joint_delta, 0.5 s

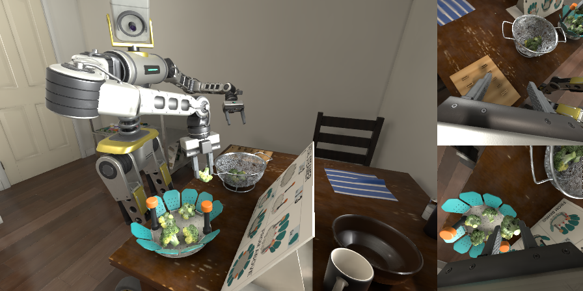R joints 81 59 -99 120 72 -77 -67, 383 -231 168, 9 -3 -100, 74 67 5, 37. L joints 8 69 -15 111 95 -60 -43, 420 277 203, 31 -57 -76, -87 -49 0, 76. Torso joints 465. Base. Camera 548 -780 484, -19 91 -37, 98 21 1

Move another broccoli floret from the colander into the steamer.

R474654505521536563404494 L500500499500499500500500 B500500500
